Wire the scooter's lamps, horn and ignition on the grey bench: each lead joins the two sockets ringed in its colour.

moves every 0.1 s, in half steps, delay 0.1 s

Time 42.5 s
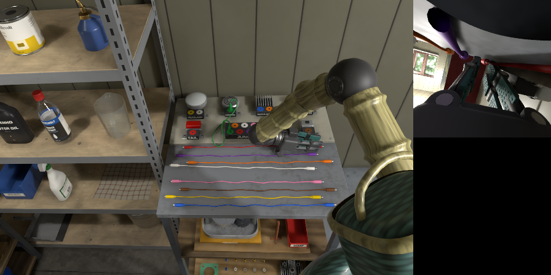C547 R583750469595530503497500600019e576634416

hold
hold
hold
hold
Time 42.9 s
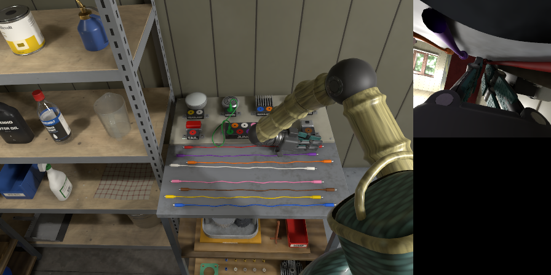C547 R583750469595530503497500600010e576634416

hold
R494478499
R486450501501500503500e508468482
R469418505500502512500e525446473
R456402509500504523500e541432466
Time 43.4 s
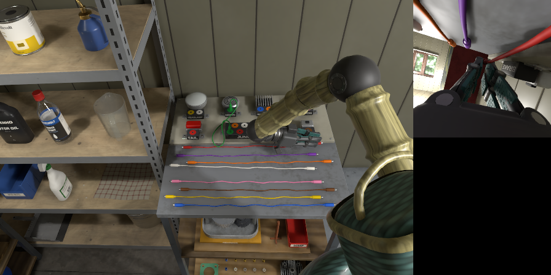C547 R580743469595532503497500600010e576630414

R445404514501506542500e568428470
R439416518499508557500e594436478
R437434521500512567500e608454489
R436450523503514571500e616472496
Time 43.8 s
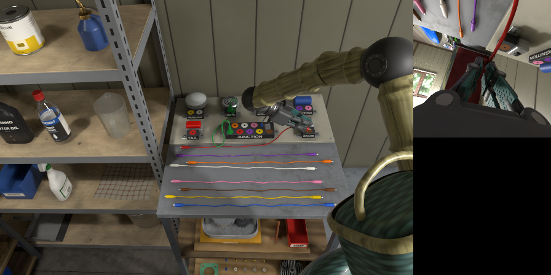C547 R568723472578562498502500600010e590616408

R433464523506514573500e615488502
R429474523508516574500e610500506
R421484524509518575500e604510512
R414496524511520572500e596520514
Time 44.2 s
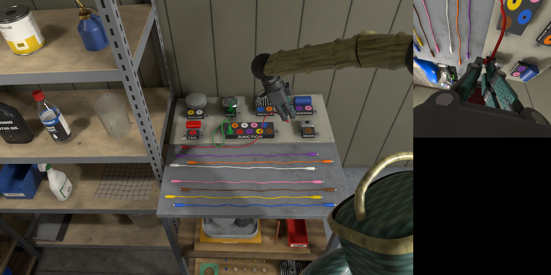C547 R552716477535594495514500599010e613612408

R407510524515522569500
R403522524515524565500
R400538525516522556500
R403554524515520546500
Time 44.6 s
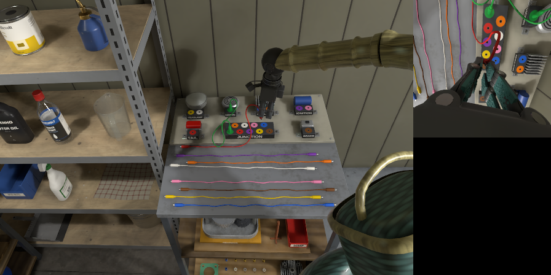C547 R532719482488599504530500595010e629617412

R422566519509514528500e482540531
R446568513505506512500e470540531
R470558508e473530522
R487542502
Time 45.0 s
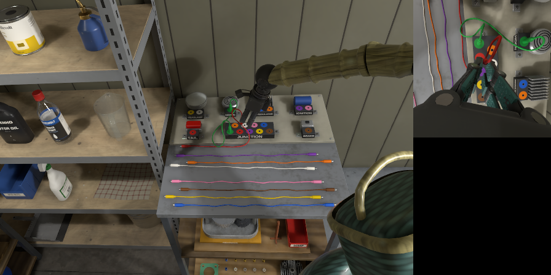C547 R517732486472595511538500593010e625625418

R498520499
R500506500
hold
hold
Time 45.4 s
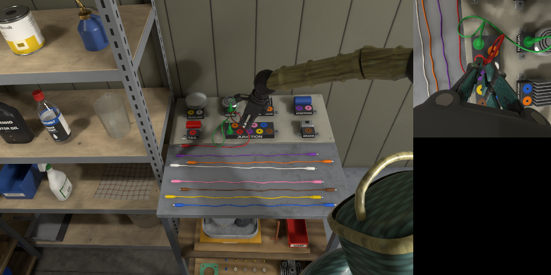C547 R517736486471595512538500592010e623627419

hold
hold
hold
R499504495
R498506492
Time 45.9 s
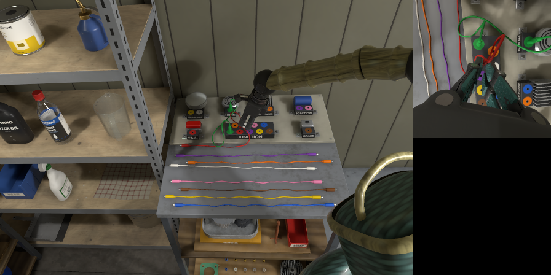C547 R516736486472595512538500593010e623627419

R496506491
R497506494
R496508495
R498510496
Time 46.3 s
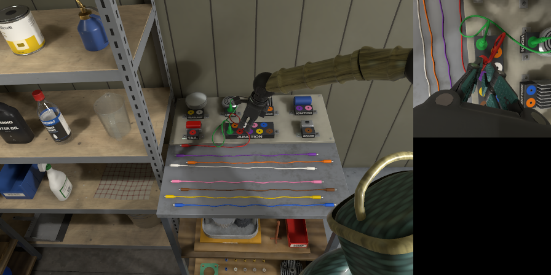C547 R516738485472595512538500593010e622627419

R500512500
R500512500
R500512500500502500500
R500512500
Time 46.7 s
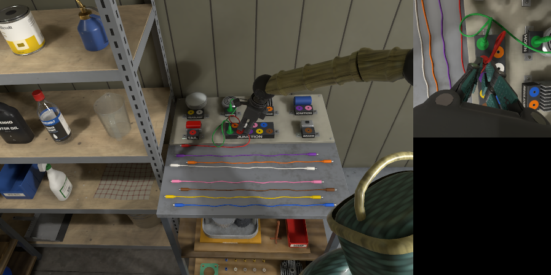C547 R516740484471595512538500593010e621628420

R500514500
R500518500
R500520500
R500522500
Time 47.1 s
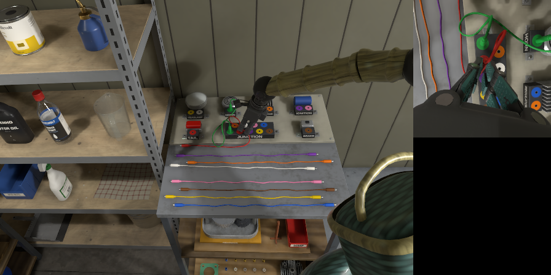C547 R516741484471595512539500592010e621628420

R500522500
R500528500
R498532499
R499502502498500499500
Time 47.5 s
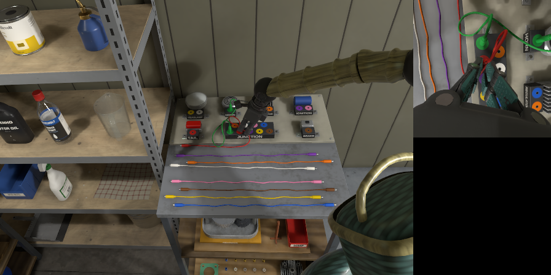C547 R516742484470594513539499592010e621628420

R500502500498500496500
hold
R498502499
hold
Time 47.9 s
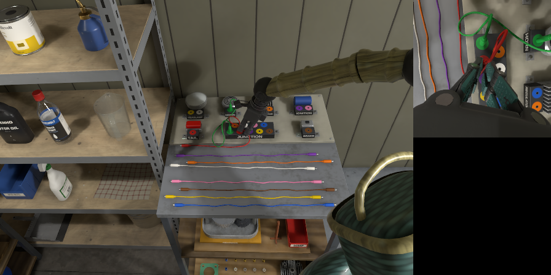C547 R516742485470595513539500592010e621628420

hold
R499500497498498499500
hold
hold
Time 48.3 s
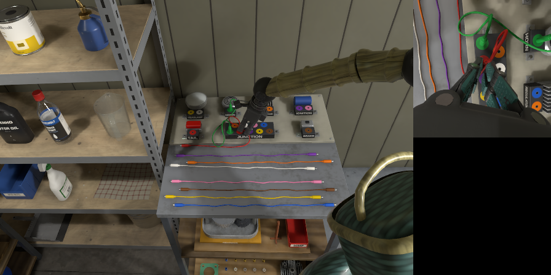C547 R516742485471595513539500592010e621628420

R499500497500500500510
R499496497500500500512
R502474497
R503450495500502500506
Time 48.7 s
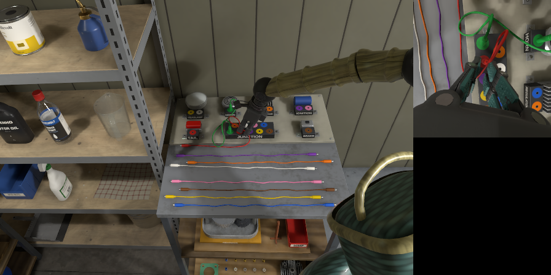C547 R516742484471595513539499592023e621627419

R496422486498510499500
R484410479496522495505e478442459
R470424476493542489500e434434450
R463452476489560484506e397438447
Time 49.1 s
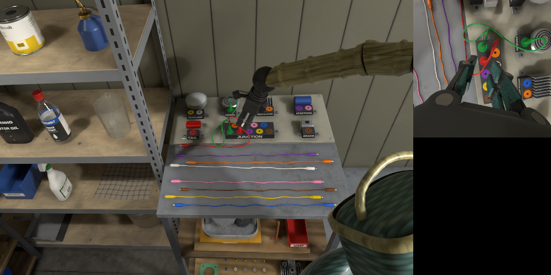C547 R515726482473595514547500589034e620618413

R458470480484570484500e382456452
R456476484481572484505e385478463
R459482487480570486500
R458486489478568490500
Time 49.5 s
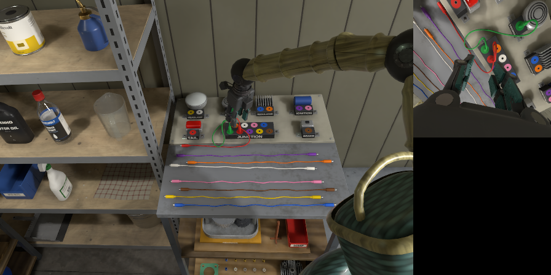C547 R506718477491599512583500555046e597608403

R457492491475568492500
R459494495471570495500
R459494499469568501500e458544524
R460496502469568505500e477546531
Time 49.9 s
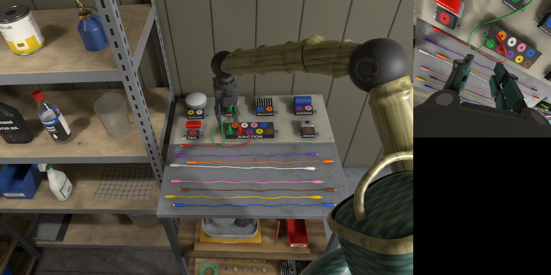C547 R497715475500600495600500505045e579613402

R461500503467568509500e490544533
R461502503468566511500e503540534
R463504504468566519500e522532534
R466506506468564523500
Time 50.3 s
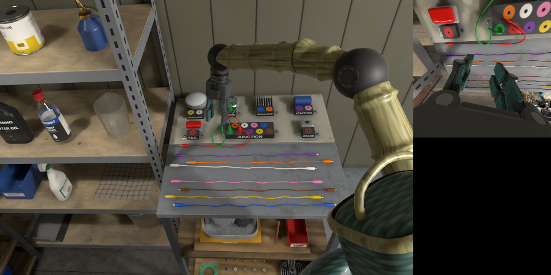C547 R488715476487596474589500455045e576622409

R471506506469564528500
R469510505474562533500
R470514503478560538500
R473518503479560543484
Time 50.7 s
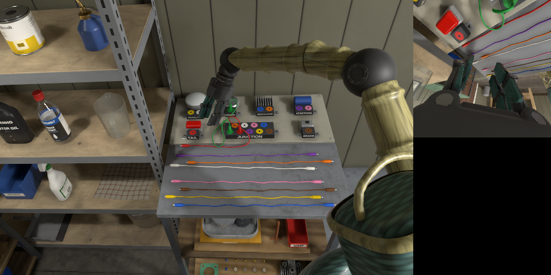C547 R480717477455583467558500419045e585626415

R472524500483560548500
R471532497488556549491
R473536496494546543500
R475538495498536536500e595604556
